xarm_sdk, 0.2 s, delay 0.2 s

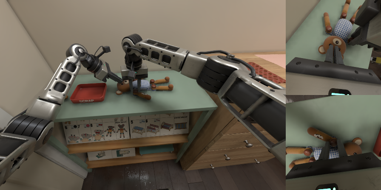R 533 -2 37, 0 0 -100, -12 99 0, 25. L 586 77 57, 19 -64 -74, -96 -28 -1, 5. Base. Camera 121 -7 372, 73 -6 -68, -8 -100 0
right.set_servo_cartesian([532.7, -2.1, 36.8, 180.0, 0.2, -172.9])
right.set_gripper_position(191)
left.set_servo_cartesian([585.6, 77.3, 56.9, -179.2, -42.0, -74.4])
left.set_gripper_position(41)
base.move(0.0, 0.0, 0.0)

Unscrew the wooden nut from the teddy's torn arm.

right.set_servo_cartesian([533.7, -2.2, 35.8, 179.8, 0.1, -155.4])
right.set_gripper_position(113)
left.set_servo_cartesian([585.7, 77.1, 45.0, -179.7, -41.0, -74.0])
left.set_gripper_position(59)
